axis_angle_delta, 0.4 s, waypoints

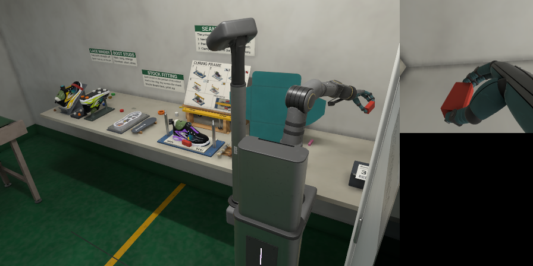R 533 -212 313, 12 -69 -72, 93 -18 33, 54, tips 14 5 105, 18 71 105, 4 72 105. Base. Camera -924 -249 922, 73 48 -48, 52 -85 -7

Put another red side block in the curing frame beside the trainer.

position: -13.4 1.7 -1.0; rotation: 0.25 0.33 -0.91 21.5; gripper: 4.0; thumb: 0.3 3.8 -0.8; index: -0.1 -2.3 -0.4; middle: 0.0 -1.4 -0.2
base: 0.0 0.0 0.0
